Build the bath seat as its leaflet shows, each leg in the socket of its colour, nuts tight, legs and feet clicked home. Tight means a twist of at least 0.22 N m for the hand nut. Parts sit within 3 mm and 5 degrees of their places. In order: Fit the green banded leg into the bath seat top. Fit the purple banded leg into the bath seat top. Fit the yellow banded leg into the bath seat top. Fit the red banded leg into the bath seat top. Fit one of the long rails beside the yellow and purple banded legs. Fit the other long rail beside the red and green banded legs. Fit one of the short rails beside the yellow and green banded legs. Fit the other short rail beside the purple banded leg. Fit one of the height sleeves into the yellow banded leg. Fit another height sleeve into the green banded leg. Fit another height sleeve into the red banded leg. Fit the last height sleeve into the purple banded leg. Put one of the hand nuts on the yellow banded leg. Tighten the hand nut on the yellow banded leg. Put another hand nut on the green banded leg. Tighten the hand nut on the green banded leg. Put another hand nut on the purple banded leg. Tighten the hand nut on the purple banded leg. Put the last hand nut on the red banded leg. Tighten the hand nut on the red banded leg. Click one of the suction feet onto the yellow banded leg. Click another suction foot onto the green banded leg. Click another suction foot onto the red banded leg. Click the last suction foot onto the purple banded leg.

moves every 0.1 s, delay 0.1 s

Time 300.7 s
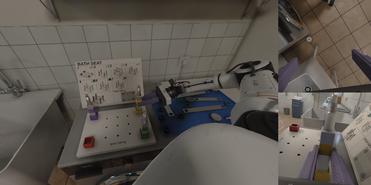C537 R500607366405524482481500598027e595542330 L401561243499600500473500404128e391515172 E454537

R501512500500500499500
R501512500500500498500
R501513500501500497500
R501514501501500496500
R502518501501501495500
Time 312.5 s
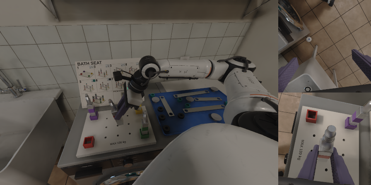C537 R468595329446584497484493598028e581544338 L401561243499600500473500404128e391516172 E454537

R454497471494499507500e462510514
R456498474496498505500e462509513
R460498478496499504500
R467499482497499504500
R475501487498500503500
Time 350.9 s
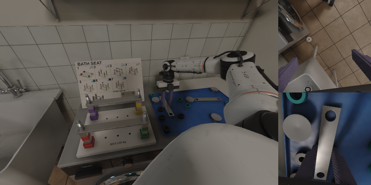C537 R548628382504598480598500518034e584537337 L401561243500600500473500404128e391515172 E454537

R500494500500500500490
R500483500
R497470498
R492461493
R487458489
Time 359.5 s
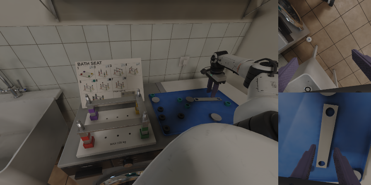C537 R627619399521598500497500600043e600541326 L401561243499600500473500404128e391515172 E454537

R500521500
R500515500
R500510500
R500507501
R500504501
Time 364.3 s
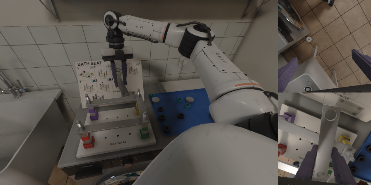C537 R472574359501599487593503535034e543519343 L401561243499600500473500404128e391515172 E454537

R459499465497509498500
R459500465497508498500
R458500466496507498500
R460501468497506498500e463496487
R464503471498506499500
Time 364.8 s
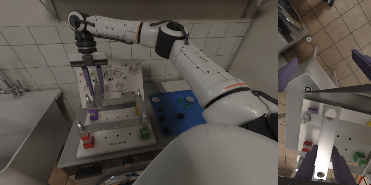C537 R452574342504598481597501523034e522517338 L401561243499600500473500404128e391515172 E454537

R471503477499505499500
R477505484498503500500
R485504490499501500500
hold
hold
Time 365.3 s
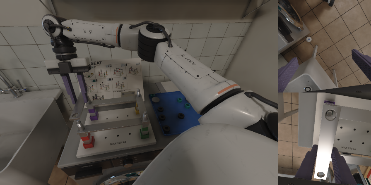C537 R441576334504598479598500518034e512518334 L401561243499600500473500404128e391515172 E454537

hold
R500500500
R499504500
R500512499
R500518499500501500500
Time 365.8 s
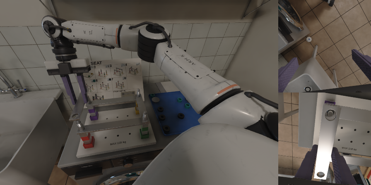C537 R441578334504598479598500518034e512519335 L401561243500600500473500404128e391515172 E454537

R500519500
R500516501
R500514500
R500511500
R500509500
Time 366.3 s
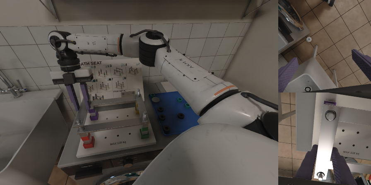C537 R441587334504598479598500517034e513523336 L401561243500600500473500404128e391515172 E454537

R500508500
R500509500
R500508501
hold
hold
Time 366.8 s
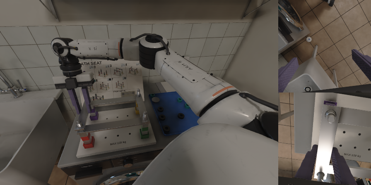C537 R441591334504598479598500517034e513525336 L401561243500600500473500404128e391515172 E454537

R500500501500500500500
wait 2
R500504501
R500507501
R500507501
R500505501
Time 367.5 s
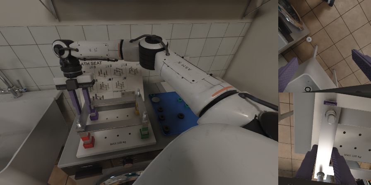C537 R441593334504598479598500518034e513526337 L401561243499600500473500404128e391515172 E454537

R500504501
R500503501
hold
hold
R500501501500500500510
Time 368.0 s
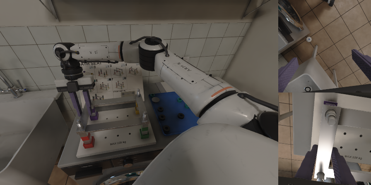C537 R441594334504598479598500518034e513527337 L401561243499600500473500404128e391515172 E454537

R500501501500500500507
hold
hold
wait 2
R500493499
R500480499
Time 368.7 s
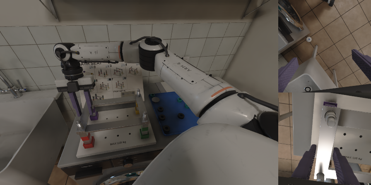C537 R441594334504598479598500517041e513526337 L401561243500600500473500404128e391515172 E454537

R501467501
R504460502
R513465510501498500500
R528481524502496500500
R539495534503495501500
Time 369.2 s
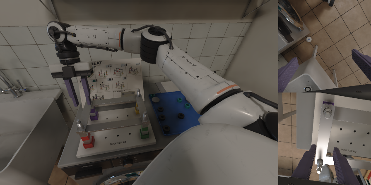C537 R445577338504598481598500520041e518519338 L401561243500600500473500404128e391515172 E454537

R542503536504494501500
R541506535505493501500
R541508535505492501500e539500508
R541510535506492501500
R540511535506492502500
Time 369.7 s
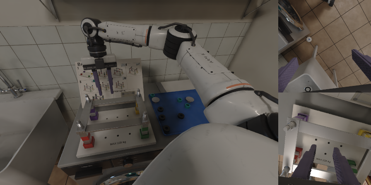C537 R468580357503599490595500532041e540520343 L401561243500600500473500404128e391515172 E454537

R539513535506491502500
R539514535506491502500
R539515535506491502500
R539516534506491503500
R538518534506491503500
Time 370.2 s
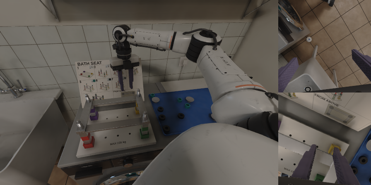C537 R492588378498600502587500549041e560526344 L401561243500600500473500404128e391515172 E454537

R537519533506491503500
R537520533506491503500
R536522533505492504500
R535524532505492503500
R535525530505493503500e520508493
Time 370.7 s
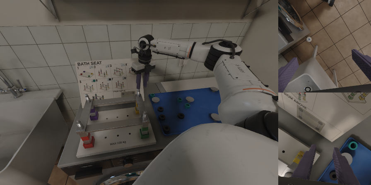C537 R510599395492599510579501561041e575533341 L401561243500600500473500404128e391515172 E454537

R532526528504494503500
R527526524503495503500
R521524518502497502500
R516519514502498501500
R509513508
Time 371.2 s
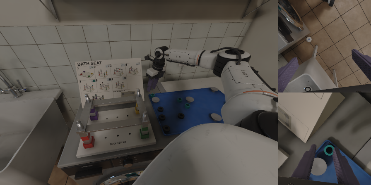C537 R525612407486598514573501569041e580537339 L401561243500600500473500404128e391515172 E454537

R504506503
hold
hold
hold
R500508500
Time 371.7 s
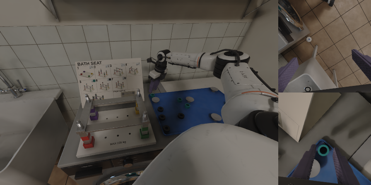C537 R526615409486598515572500569041e580537339 L401561243499600500473500404128e391515172 E454537

R501516499500499500500
R502517499
R501513499
R500511499
R499509500
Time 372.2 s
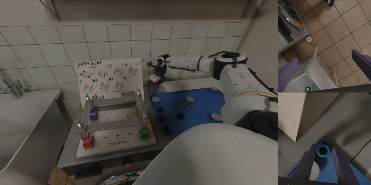C537 R527622408486598515571500570041e580539339 L401561243499600500473500404128e391515172 E454537

R499507500
R500504500
hold
hold
R500500500500500500460
hold
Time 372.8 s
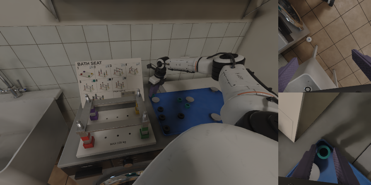C537 R527624408485598515571500570041e579540339 L401561243499600500473500404128e391515172 E454537

hold
hold
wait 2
R500499500
R500488500
R500475500500501500500
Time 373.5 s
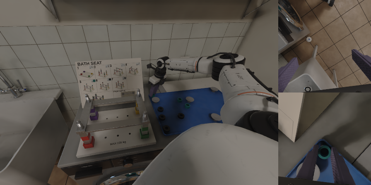C537 R527622408485598515571500570030e580539339 L401561243500600500473500404128e391515172 E454537

R496463494500502500500
R492456488500504500500
R489454482500505500500
R486456477499506500500
R483458474499508500500e502489498
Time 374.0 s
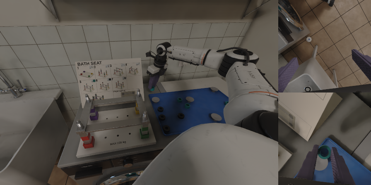C537 R522599401486598517577500564030e585535337 L401561243500600500473500404128e391515172 E454537

R481460471499509499500
R480463468499509499500
R479465467499508500500
R477468465499508500500
R477472463499508500500
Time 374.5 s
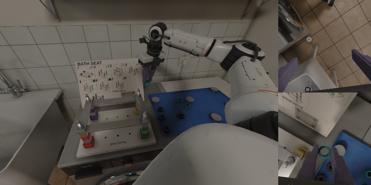C537 R511579384490598519586500550030e583530337 L401561243499600500473500404128e390515172 E454537

R477478465499506500500
R479485469499504500500
R483492474499503500500e490491503
R488498480499502500500e494492501
R493500489
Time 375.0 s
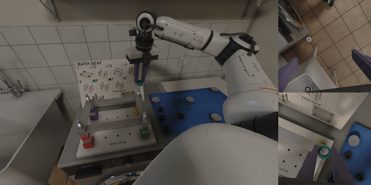C537 R501572368491598519590500543030e578525339 L401561243499600500473500404128e391515172 E454537

hold
hold
hold
R500508500
R500517500
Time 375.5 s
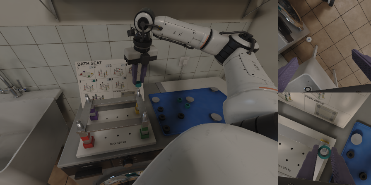C537 R501574367491598519590500543030e578525339 L401561243499600500473500404128e391515172 E454537

R501520500
R501519500
R500516500
R500513500
R500510500
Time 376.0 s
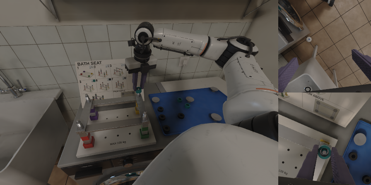C537 R501582367491598519590500543030e579528339 L401561243499600500473500404128e391515172 E454537

R500509500
R500510500
R500512500
R500509500
R500506500
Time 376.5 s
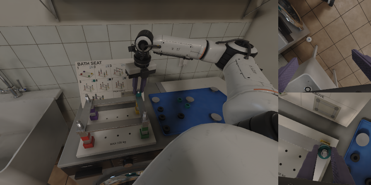C537 R501588367491598519590500543030e580530339 L401561243500600500473500404128e391515172 E454537

hold
hold
hold
R500500500500500500510
hold
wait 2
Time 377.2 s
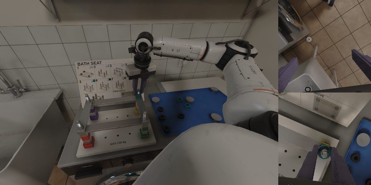C537 R501588367491598519590500543040e580530339 L401561243500600500473500404128e391515172 E454537

hold
hold
R500493500
R500480500
R504470502499501500500
R512465505499503500500
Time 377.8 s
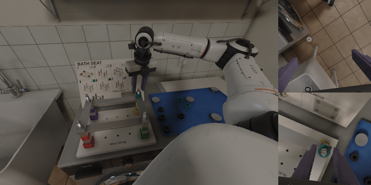C537 R502581368491598518590500543040e580528339 L401561243500600500473500404128e391515172 E454537

R525473510498506499500
R540490515496511498500
R548504518494515498500
R549511518494516498500
R546514517494517498500
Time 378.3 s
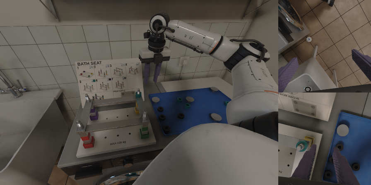C537 R525577376497599511598501519040e588532334 L401561243500600500473500404128e391515172 E454537

R542516515493518498500
R539517514493518499500
R537518514493518499500
R536519513493518499500
R534520512494517500500
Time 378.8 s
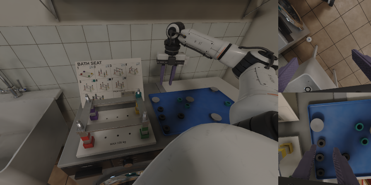C537 R544586383500600498599500488040e594536331 L401561243500600500473500404128e391515172 E454537

R534521512494517501500
R534523513494518502500
R535527514494518502500
R535531514494517502500
R533532513495515502500
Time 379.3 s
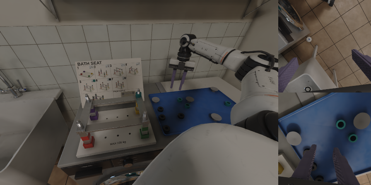C537 R563600390493599486590500456040e595538330 L401561243500600500473500404128e391515172 E454537

R528532511497513502500
R521529509498510501500
R515523507499507501500
R509516504500504500500
R504507502
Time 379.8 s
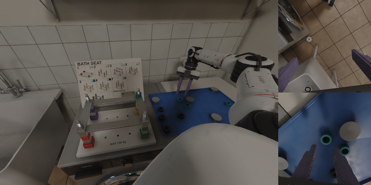C537 R573614394488598483581500441040e593539332 L401561243499600500473500404128e391515172 E454537

hold
R500499500500500500500
hold
hold
R499511500
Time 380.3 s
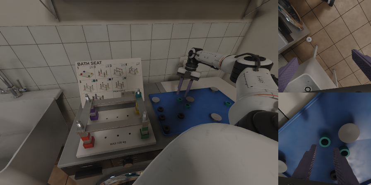C537 R574614394488598483581500441040e592539332 L401561243499600500473500404128e391515172 E454537

R499522500
R499524500
R500520500
R500515500
R500510500
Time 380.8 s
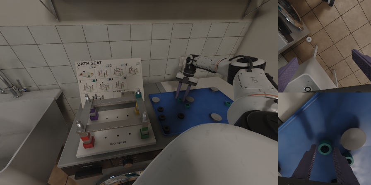C537 R573625394488598483581500441040e590541333 L401561243499600500473500404128e391515172 E454537

R500506500
R500504500
R500502500
hold
hold
R500500500500500500460
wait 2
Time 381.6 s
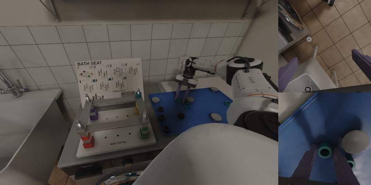C537 R573627394488598483581500441040e590541334 L401561243500600500473500404128e391515172 E454537

hold
hold
hold
R500493500
R500480500
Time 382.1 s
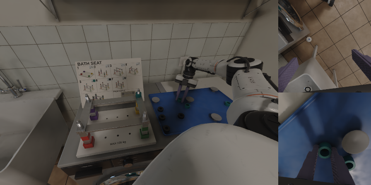C537 R573626394488598483581500441029e590541333 L401561243499600500473500404128e391515172 E454537

R496469495
R487462487
R480460479
R475462473499499500500
R472465470
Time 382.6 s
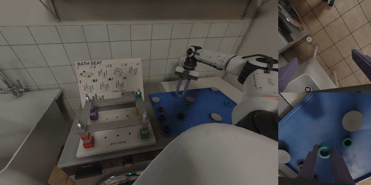C537 R565606386488598484581500442029e599539327 L401561243500600500473500404128e391515172 E454537

R469468468
R468471466
R467473465
R466475464
R465477464498499501500
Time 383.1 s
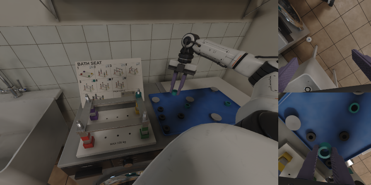C537 R548590368489598484581500442029e603539323 L401561243500600500473500404128e391515172 E454537

R464479463
R463480463
R463481462
R463483462
R463485462499499500500
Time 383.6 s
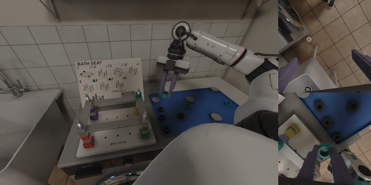C537 R529579349488598484582500442029e600538326 L401561243499600500473500404128e391515172 E454537

R463486461
R464489462e481491514
R467492466e481490513
R473496472e483491511
R479499478e487493508
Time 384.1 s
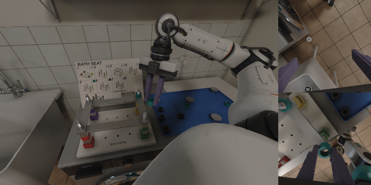C537 R512574330489598484582500443029e590533334 L401561243499600500473500404128e391515172 E454537

R486501486
R494501494
hold
hold
hold
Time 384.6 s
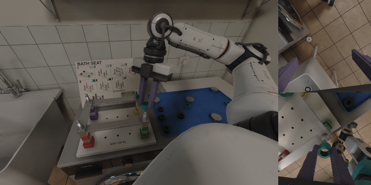C537 R508574326488598483582500443029e587532335 L401560243499600500473500404128e391515172 E454537

R500509501
R500517501
R500520501
R500518501
R500515500
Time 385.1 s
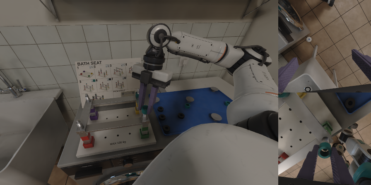C537 R508582327489598483582500443029e589534334 L401561243499600500473500404128e391515172 E454537

R500513500
R500511500
R500509500
R500510500
R500512501
